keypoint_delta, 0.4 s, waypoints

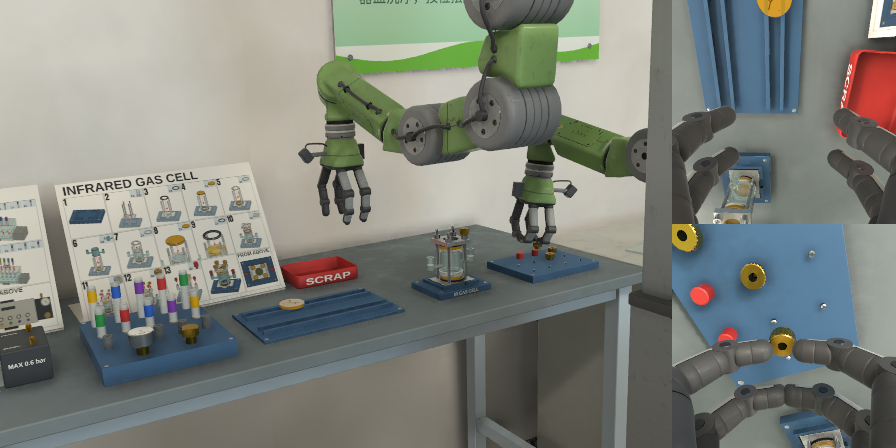R 403 403 1536, -14 99 -2, 18 1 -98, 12, tips 19 -15 131, 18 14 131, -18 6 130, -18 -6 130. L 1 288 1420, 0 100 0, -45 0 89, 74, tips 19 45 146, 18 -45 147, -18 -45 146, -18 45 146. Base. Camera 467, -1 21 98, 100 5 0

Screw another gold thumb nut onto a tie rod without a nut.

R444450491501500457523500499t500506496i500491495m500492496r500508496 L499500501499501502503500494t500500500i500500500m500500500r500501500 B500500500
